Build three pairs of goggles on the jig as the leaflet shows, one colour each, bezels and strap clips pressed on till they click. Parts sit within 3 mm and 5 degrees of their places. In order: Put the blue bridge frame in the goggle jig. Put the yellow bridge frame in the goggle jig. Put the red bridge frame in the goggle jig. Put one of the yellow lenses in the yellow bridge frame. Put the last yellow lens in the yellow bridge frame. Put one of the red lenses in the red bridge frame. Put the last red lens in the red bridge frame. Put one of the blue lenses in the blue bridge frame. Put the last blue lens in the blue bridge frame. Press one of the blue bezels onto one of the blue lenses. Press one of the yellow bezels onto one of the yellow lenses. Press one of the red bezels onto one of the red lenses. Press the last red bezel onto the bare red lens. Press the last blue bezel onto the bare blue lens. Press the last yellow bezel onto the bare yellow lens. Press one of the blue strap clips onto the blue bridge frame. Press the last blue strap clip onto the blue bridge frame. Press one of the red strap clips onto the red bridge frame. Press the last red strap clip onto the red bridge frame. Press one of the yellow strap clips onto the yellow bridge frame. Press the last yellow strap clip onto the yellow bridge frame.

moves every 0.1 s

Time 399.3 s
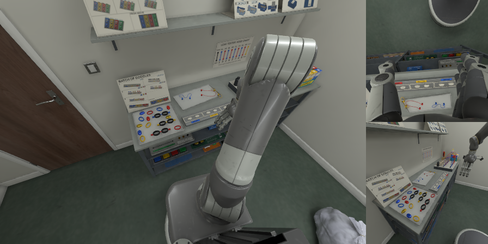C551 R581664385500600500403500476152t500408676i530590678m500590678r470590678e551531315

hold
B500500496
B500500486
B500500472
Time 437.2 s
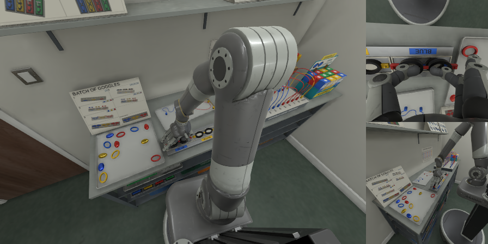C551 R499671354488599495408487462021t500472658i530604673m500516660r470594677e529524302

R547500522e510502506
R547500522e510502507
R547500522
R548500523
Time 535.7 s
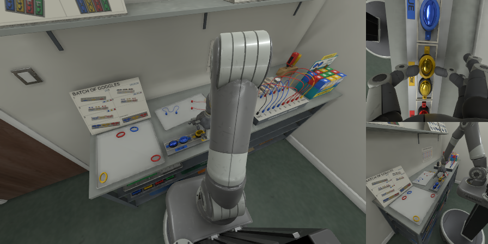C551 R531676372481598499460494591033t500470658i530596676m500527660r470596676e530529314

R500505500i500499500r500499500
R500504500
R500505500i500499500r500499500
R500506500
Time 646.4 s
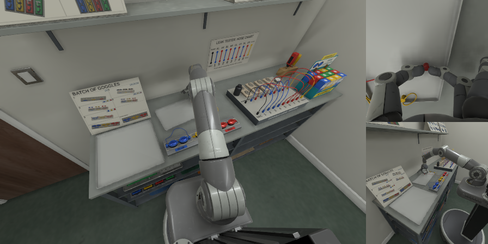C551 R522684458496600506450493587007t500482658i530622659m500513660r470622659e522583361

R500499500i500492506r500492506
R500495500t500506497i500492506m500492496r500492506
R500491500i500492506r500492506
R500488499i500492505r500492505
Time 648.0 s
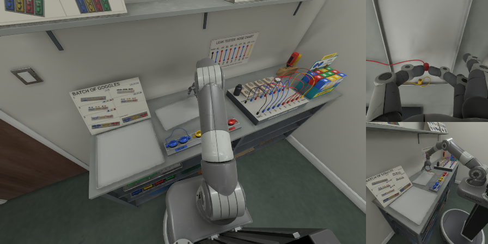C551 R535671448496600507452493587007t500482658i530594676m500513660r470594676e527567354

R541497470e512475485
R540498470499501500500
R541500470499502500500
R540500470
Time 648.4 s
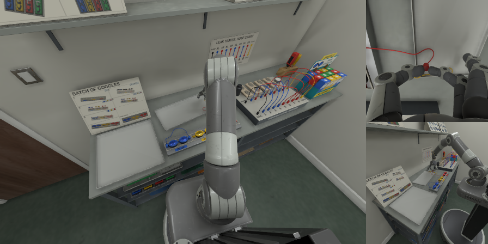C551 R554671435496600507454492588007t500482658i530594676m500513660r470594676e533556347

R540500470499501500500
R540500471
R541500471499502499500
R541499470
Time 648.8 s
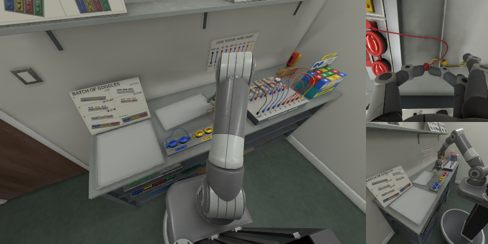C551 R572670422497600506456493589007t500482658i530594676m500513660r470594676e541549341

R541500470500502500500
R540500470
R540500471499501500500
R537501473499502500500
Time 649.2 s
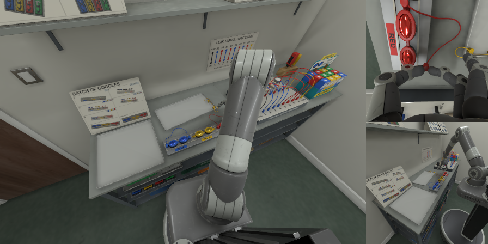C551 R590670409497600506458493590007t500482658i530594676m500513660r470594676e550545335

R532502476
R523503483
R514505489500501499500
R506504495
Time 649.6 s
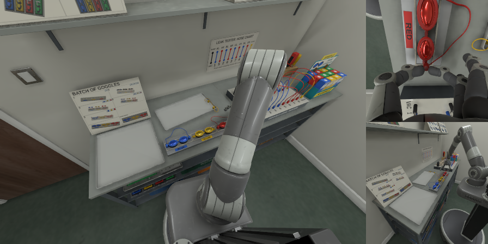C551 R599672402497600506459493591007t500482658i530594676m500513660r470594676e555544333

R502501499
hold
hold
R500503500i500501500m500490495r500501500
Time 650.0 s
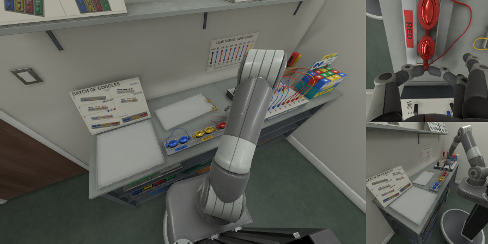C551 R599672402497600506459493591007t500482658i530594676m500513660r470594676e555544333

R500507500t500508496m500488494
R500507500
R500506500i500499500m500488493
R500505500r500499500
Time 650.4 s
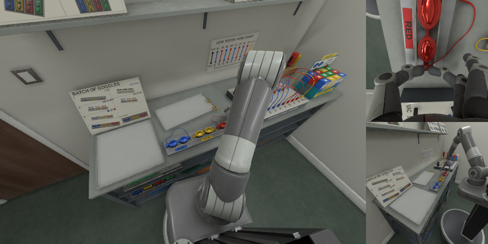C551 R599676402497600506459493591007t500482659i530595676m500513661r470595676e556545334

R500504500
R500504500
R500505500
R500506500
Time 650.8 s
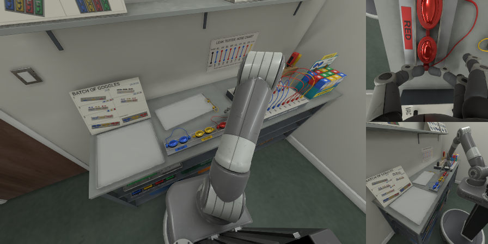C551 R599677402497600506459493591007t500482658i530594676m500513661r470594676e556546335

R499507500
R499510500
R499511500
R500510500
hold
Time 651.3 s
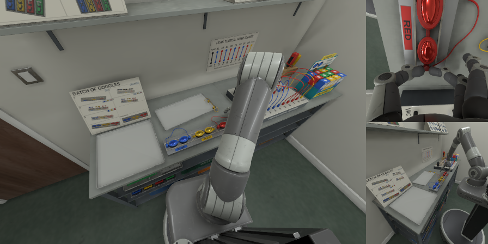C551 R600678403498600507459493591008t500482657i530594676m500514659r470594676e557547336

R499505500
R499501500
R500498500
R500495500
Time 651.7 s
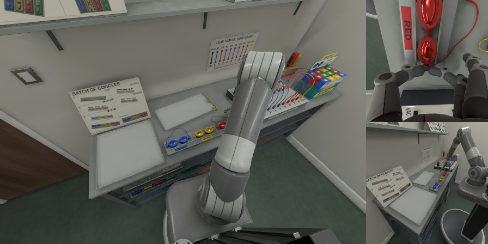C551 R599677402497600506459493591007t500482658i530594676m500513660r470594676e556546335

hold
hold
hold
R500501501t500506497m500490495
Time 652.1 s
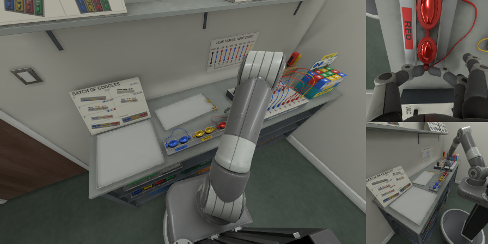C551 R599676402497600506459493591007t500482658i530594676m500513661r470594676e556546334

R500502501t500502499m500497498
R500502500t500499500m500501500
Rt500498500m500502500
Rt500496500m500504500
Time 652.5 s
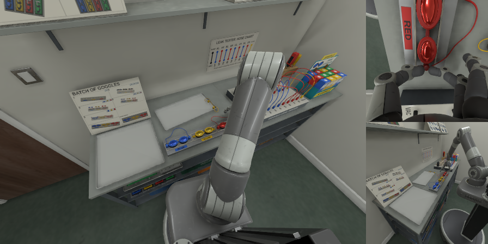C551 R599677402497600506459493591008t500482658i530594676m500513661r470594676e556546335

R499497500t500493500i500510495m500509500r500510495
R498486502500501500500t500495500i500520489m500507500r500517491
R496475505500503500500i500520489r500517491e489492495
R486473516500510500500i500515490r500516489
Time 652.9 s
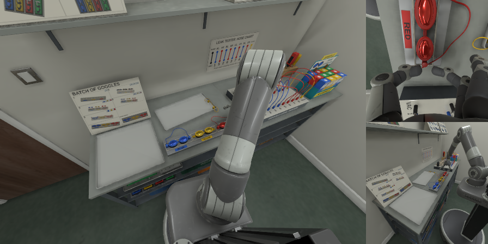C551 R598671403498600507461493592021t500476658i530611667m500521661r470609669e554544333

R474478528500516500500i500512491r500514489
R468487534499517500500i500509493r500511491
R467494536499518500500i500507495
R467499537500518500500r500504497
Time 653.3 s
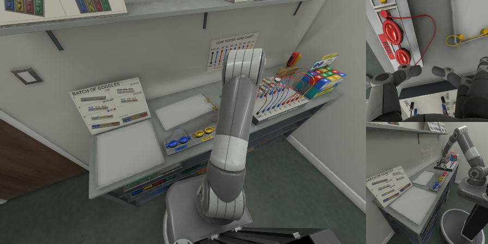C551 R585664417499600506487493599022t500476658i530624658m500521661r470622658e544546338

R467501537500517500500m500500499
R467505536501517500500i500501499
R468510535501518500500
R474518530501518500500
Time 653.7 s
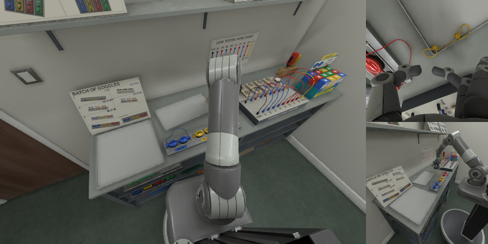C551 R571666433501600506515494599022t500476658i530623658m500521660r470625657e535555347

R480524523501516500500i500502498
R489523512501513500500
R496517504501510500500
R500509501
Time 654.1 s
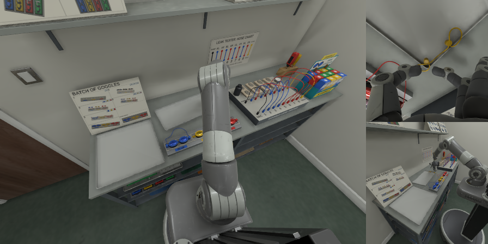C551 R565676440503600506536493593022t500476658i530623659m500521660r470625657e530564353

hold
hold
hold
R500507500497498502500
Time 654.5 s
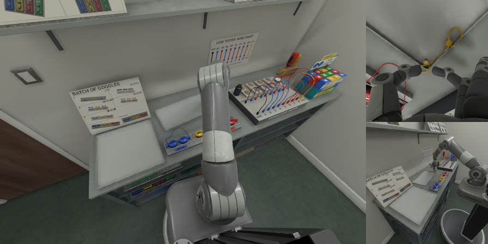C551 R565677440503600507536493593022t500476658i530623659m500521660r470625657e530564353

R500514500494497503500
R500515501495498502500
R500511500
R500507499
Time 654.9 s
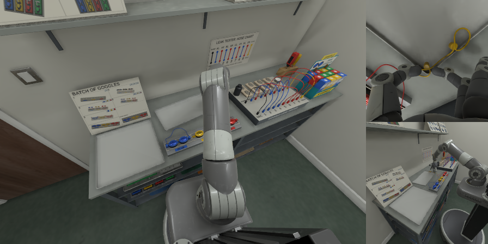C551 R565682440500600500533500594022t500476658i530623659m500521660r470625657e533571356

R500505500
R500503500
R500501500
hold
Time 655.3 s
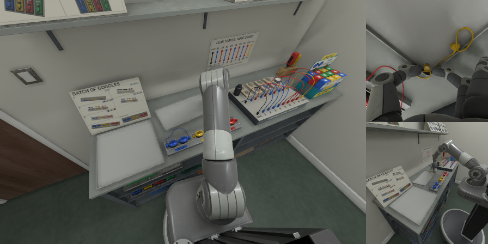C551 R565684440500600500534500594022t500476658i530623659m500521660r470625657e533571357

hold
Rt500505499i500502498m500495500
hold
hold
Rt500504500m500495500
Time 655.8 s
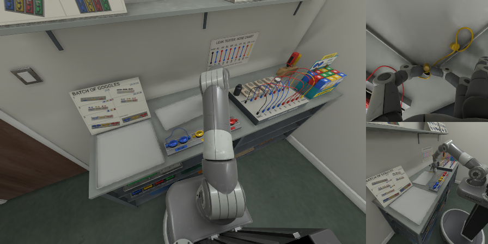C551 R565684440500600500534500594013t500480658i530622660m500517660r470625657e533571357

Rm500495500
Rt500503500m500495500
Rt500504500m500495500
Rt500499500m500495500
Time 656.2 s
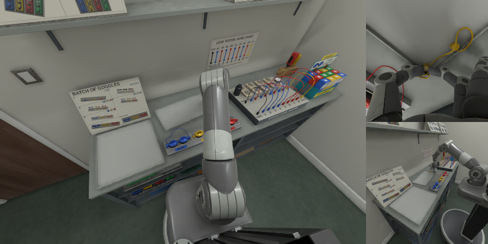C551 R565684440500600500534500594007t500482659i530622660m500513661r470625657e533571357

R500501500t500501499m500498499
Rt500503498i500501499m500495497r500497502
Rt500506497i500497502m500493496r500493506
Rt500507497i500493505m500492496r500493506
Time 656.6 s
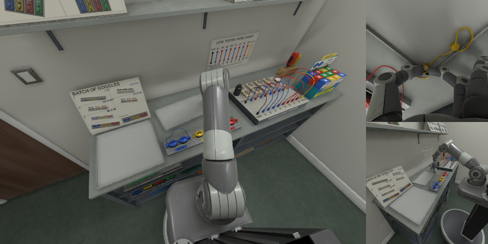C551 R565684440500600500534500594007t500481659i530618663m500512660r470620660e533571357

Ri500492506r500492506
Ri500495504r500492506
R500499500i500498501r500492506
R500496500r500492505
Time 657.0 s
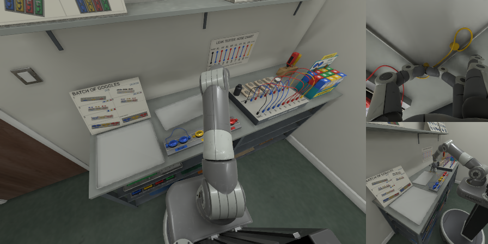C551 R565683440500600500534500594000t500485657i530607671m500507657r470611667e533571357

R500492500m500495498r500492505
R500488500t500503499i500502498m500496499r500492505
R500486500t500503499r500492505
R500486500t500504499r500492504
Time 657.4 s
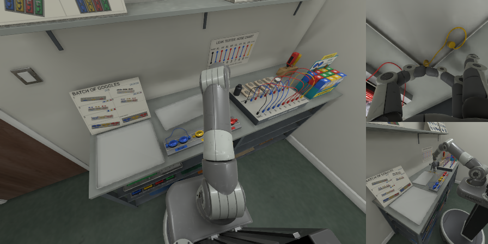C551 R565678440500600500534500594000t500486657i530602674m500506658r470602673e533569356

R500490500m500496498r500494503
R500495500t500504498m500495498r500496502
Rt500504498r500496501
Ri500506496r500497501
Rt500502499i500504497m500499500r500495502
Rt500501500i500506497m500500501r500503499
